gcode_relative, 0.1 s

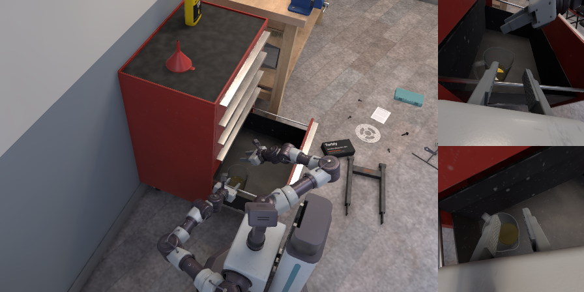R 296 -595 394, 73 -16 -66, -20 -98 0, 44. L 280 -411 404, -11 -91 -39, -99 12 0, 48. Camera -25 687 2093, 22 -59 -78, -92 -39 4

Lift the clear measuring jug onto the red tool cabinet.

T1 G91 G1 X0.8 Y-0.7 Z-10.1 A0.1 B0.1 C-0.5 S44.5
